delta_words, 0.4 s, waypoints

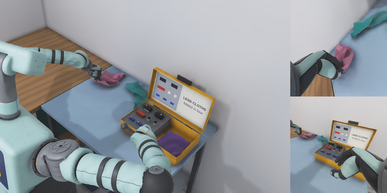R 17 938 845, -44 82 37, 65 1 76, 22, tips 12 22 104, 18 57 105, 3 57 105. L -213 1048 1346, 0 100 0, -63 0 -78, 0, tips 12 -35 103, 19 -44 105, 4 -44 104. Base. Camera 1910, 4 65 76, 100 -6 0

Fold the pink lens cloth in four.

R right 0 open 1t500500500m501501500 L right 1 up 9 tipaway 0t502485493i498511495m500503498 B500500500
